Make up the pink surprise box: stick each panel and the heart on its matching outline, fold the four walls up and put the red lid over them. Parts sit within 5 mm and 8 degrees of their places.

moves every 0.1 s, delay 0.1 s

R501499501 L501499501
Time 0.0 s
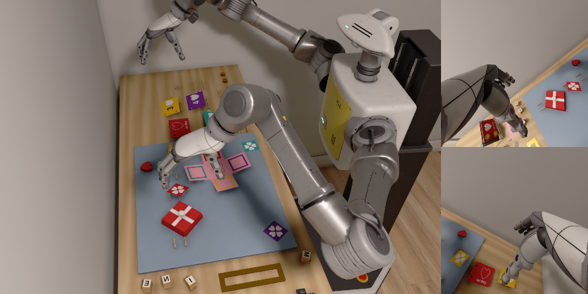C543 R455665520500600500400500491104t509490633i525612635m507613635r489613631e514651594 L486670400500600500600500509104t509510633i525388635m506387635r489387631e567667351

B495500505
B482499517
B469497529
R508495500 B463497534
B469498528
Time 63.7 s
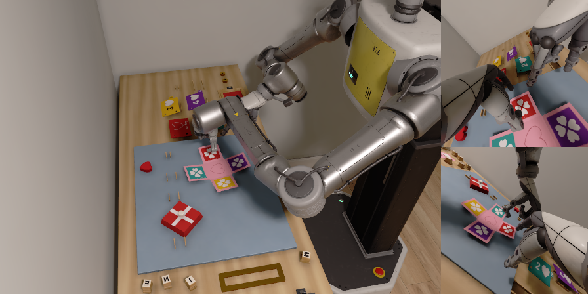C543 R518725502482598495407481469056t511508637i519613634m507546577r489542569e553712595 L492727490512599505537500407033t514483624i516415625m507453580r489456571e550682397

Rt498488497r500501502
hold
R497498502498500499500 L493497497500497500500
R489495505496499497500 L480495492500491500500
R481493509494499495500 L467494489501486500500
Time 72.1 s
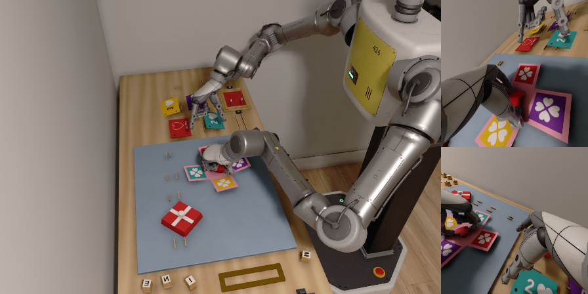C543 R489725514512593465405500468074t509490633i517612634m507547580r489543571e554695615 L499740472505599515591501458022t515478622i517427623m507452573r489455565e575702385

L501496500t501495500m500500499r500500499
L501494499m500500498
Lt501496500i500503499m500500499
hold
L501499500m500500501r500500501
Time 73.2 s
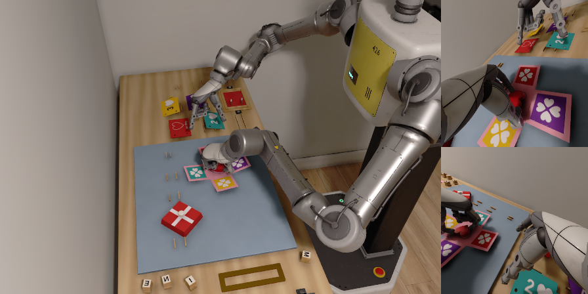C543 R489725514512593465405500468074t509490633i517612634m507547580r489543571e554695615 L498739472505599515589502454022t515478622i517427624m507452573r489455565e574701385

L500502500t501497499
L501501500t500499500i500501500
Lt500501500i500499500
hold
Lt500501500i500499500
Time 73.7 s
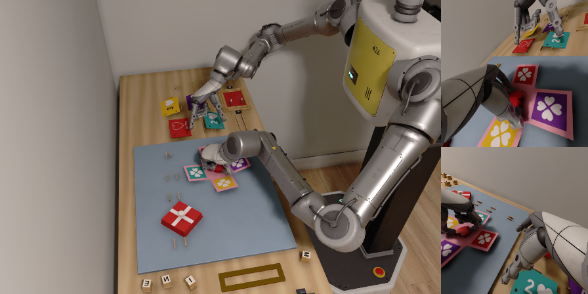C543 R489725514512593465405500468074t509490633i517612634m507547580r489543571e554695615 L498740472506599514587502451024t515479622i517425624m507452573r489455565e573700384

Lt500502500i500499500
Lt500503500i500498500
hold
hold
L502498499
L503497499t500498500i500502499m500501507r500502507
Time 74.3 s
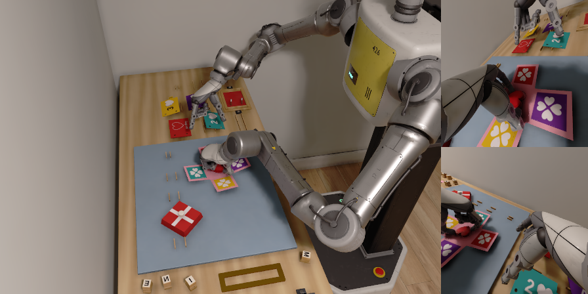C543 R489725514512593465405500468074t509490633i517612634m507547580r489543571e554695615 L498740472506599515587502451027t515481622i517423624m507452573r489455565e573700384

Lt501494500i500504499
Li500504500
Lt501495500
Lt500499500i500502500
Lt500497499i501504498m500500497r500500497
hold
Lt500495499i501505498m500500496r500500497
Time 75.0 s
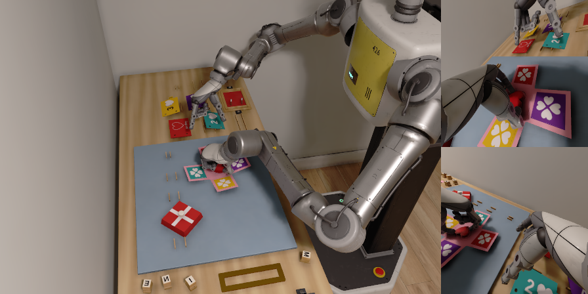C543 R489725514512593465405500468074t509490633i517612634m507547580r489543571e554695615 L499740472506599515587502451022t515478622i518426623m507453578r489457569e573700384

Lm500500497r500500497
Lm500500497r500500497
Lm500500497r500500497
hold
L500499500m500500497r500499498
hold
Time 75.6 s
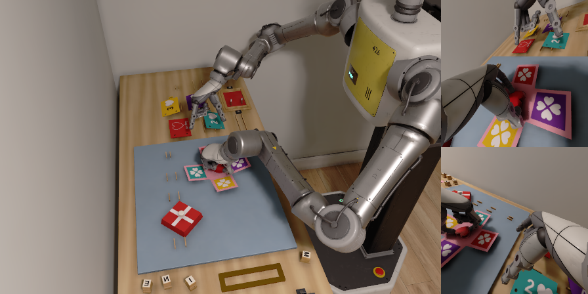C543 R489725514512593465405500468074t509490633i517612634m507547580r489543571e554695615 L499740472506599515587502451021t515477622i518426623m507453573r489457565e573700384

L500501500
L501502500m500499499r500499499
hold
hold
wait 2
L501499499
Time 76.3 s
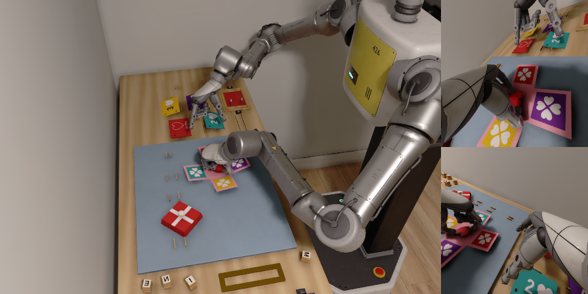C543 R489725514512593465405500468074t509490633i517612634m507547580r489543571e554695615 L498740472506599515587502451022t515477622i518427623m507452571r489455563e573700384

L501498499
L501496500
L501494500
L501495500
hold
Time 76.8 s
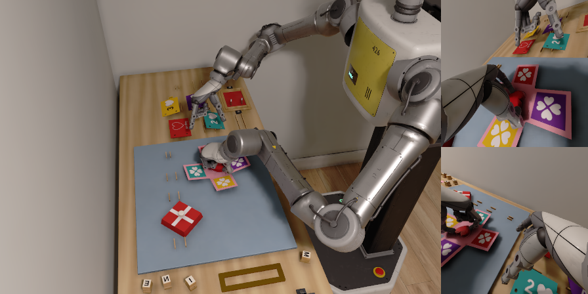C543 R489725514512593465405500468074t509490633i517612634m507547580r489543571e554695615 L498738472506599515587502451022t515477622i518426623m507452571r489455563e573700384

hold
L501502499
R501497500 L501504499t500496500i500503500
R501485500 L501503500t500499500i500501500
R501474499 L501499500t500501500i500500499e497497499
R501479499 L501489500i500499500
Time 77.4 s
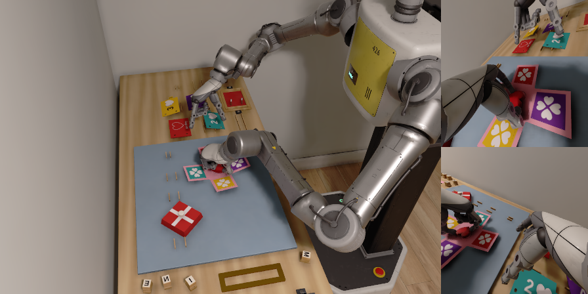C543 R489723514512593465405500468074t509490633i517612634m507547580r489543571e553694615 L498740472506599515587502451022t515477622i517426623m507452571r489455563e573700384

L501478500t500501500i500499500
L501470500t500501500i500499500
L501469499t500503500i500496500m500500502r500500501
L501479499t499506503i499492501m500501505r500501504
Lt499504503i499492502m500500506r500501506
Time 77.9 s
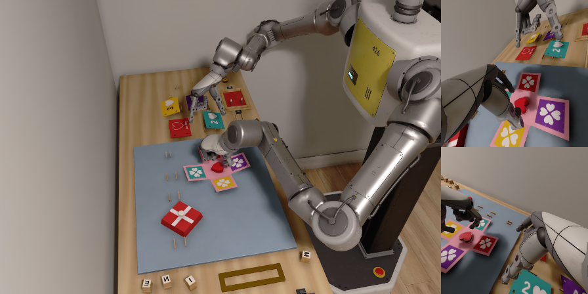C543 R489717514512593465405500468074t509490633i517612634m507547580r489543571e551692616 L498729472506599515587502451025t515480622i517424623m507452571r489455563e570694382

Lt500502501m500500506r500501506
R501499500 Lt500499499m500500504
L501499500m500500503r500500502
hold
hold
hold
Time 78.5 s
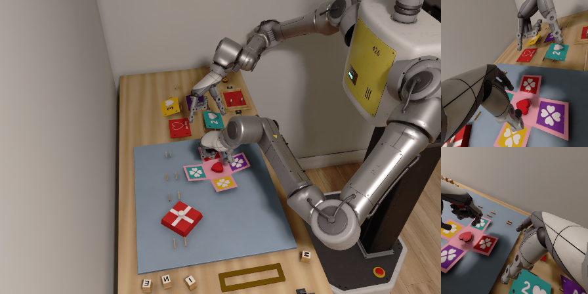C543 R489717514512593465405500468074t509490633i517612634m507547580r489543571e551692616 L498727472506599515587502451032t514482623i516416625m507453580r489456571e569693382

R501498500
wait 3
Lt500501501i500499501
Lt499505505i499492506
Lt497515510i499482510
Lt496521509i500480508
Lt496521504i501485503
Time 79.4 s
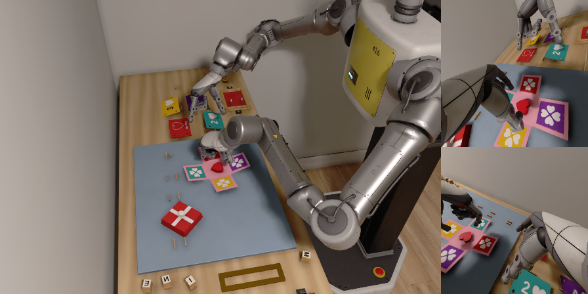C543 R489717514512593465405500468074t509490633i517612634m507547580r489543571e551692616 L498727472506599515587502451043t513489629i515406632m507453580r489456571e569693382

Li501491500
Lt499506499i501494499
hold
Li500499500
R504501499 L502497497500501500500t501496500i500508501
R508503497 L503494494499504501500t501493500i500511501
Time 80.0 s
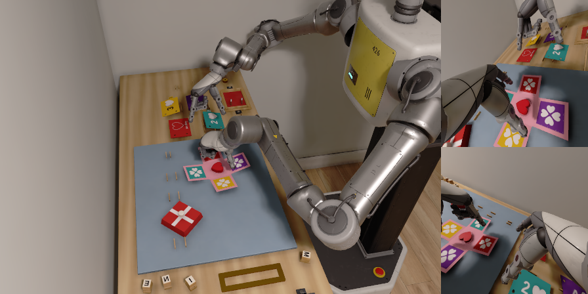C543 R489717514512593465405500468074t509490633i517612634m507547580r489543571e551692616 L498727472506599515587502451073t509510633i517388634m507453580r489456571e569693382

R512504496 L504493491499508502500t502491500i500511500
R514505495 L505494488498510502500t502490500i500506499
R514506495 L506496487498510502500t502490500i500506499
R514507495 L505498487498510502500t502489500i500508500
R514508495 L505499487499510502500t501494500i500505500
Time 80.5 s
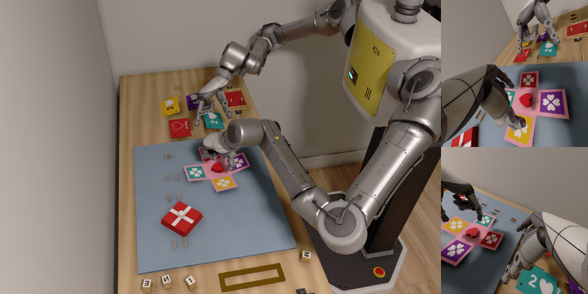C543 R495721512512593465405500468074t509490633i517612634m507547580r489543571e553695616 L500724467505599511578503438050t511495633i517404635m507453580r489456571e570688376

R514508495 L505499488499510502500t501495500i500506500
R514508495 L505500487498510503500t500496500
R514508495500501500500 L506500487498511503500t501487500i501513500m500500498r500500498
R513508495 L506501487499511502500t500498500i499501500m500500501r500500501
R513510496 L505502487499510502500m500500501
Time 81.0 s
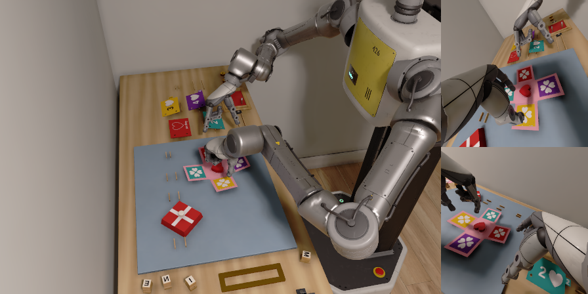C543 R503726509512593465405500469074t509490633i517612634m507547580r489543571e558702614 L503725459501600507563504422031t513482634i517417635m507453579r489456570e574681368

R510510497 L505503488499510503500t499505500i499495500
R507509498 L505504487499510503500i500498500
R504506499 L505506489499509502500
L504509492499507502500
L503508495500504501500
